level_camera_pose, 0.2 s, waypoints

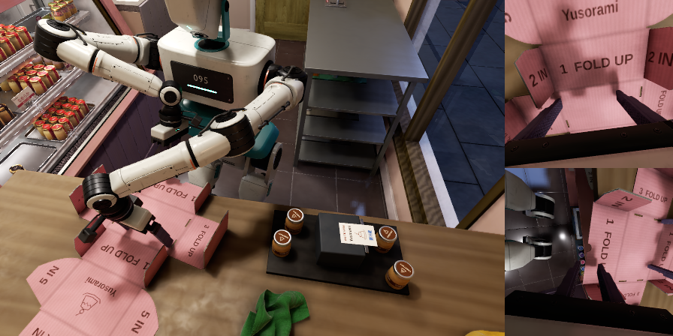R -261 729 675, -13 95 -27, -39 -30 -87, 40. L -285 741 444, 9 97 20, -92 1 40, 128. Base. Camera 767, 1 73 69, 100 -1 0
R435682419487595473461470413040 L429685361509597520408501540128 B500500500

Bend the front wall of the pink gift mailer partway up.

R435683418487595472462469413040 L429688361509597521408500539128
